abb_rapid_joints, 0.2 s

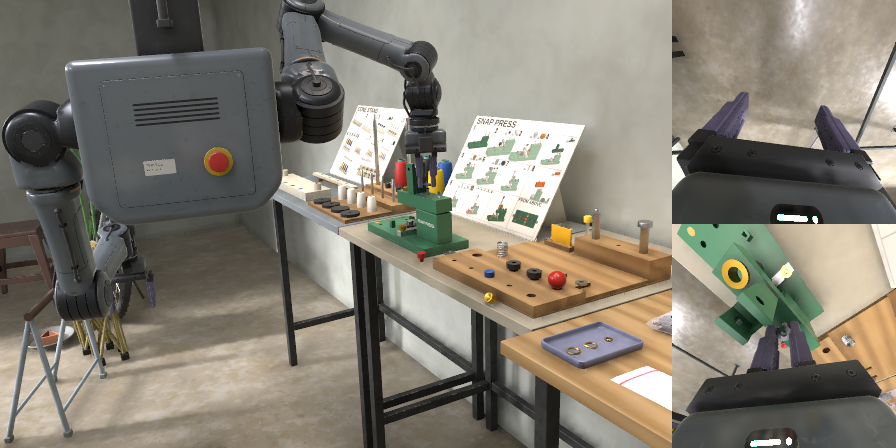R joints 124 -1 102 125 60 22 -20, 265 -534 960, -1 0 -100, -28 -96 0, 20. L joints 7 0 -4 95 3 -101 2, 469 220 673, 0 0 -100, 0 100 0, 94. Torso joints 331. Base. Camera -1126 -71 1268, 95 -16 -26, -19 -98 -7
T_ROB_R: MoveAbsJ [124.4,-1.1,102.0,125.3,60.2,21.9,-19.8], vmax, fine, tool0;
T_ROB_R: g_MoveTo 19.6;
T_ROB_L: MoveAbsJ [6.5,0.0,-4.3,94.9,2.7,-101.4,1.7], vmax, fine, tool0;
T_ROB_L: g_MoveTo 94.0;
Set_torso [331.0];
Set_base [0.0,0.0,0.0];

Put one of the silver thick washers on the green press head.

T_ROB_R: MoveAbsJ [124.1,0.0,102.5,124.8,60.4,21.4,-20.0], vmax, fine, tool0;
T_ROB_R: g_MoveTo 0.0;
Set_base [-0.1,0.0,0.0];
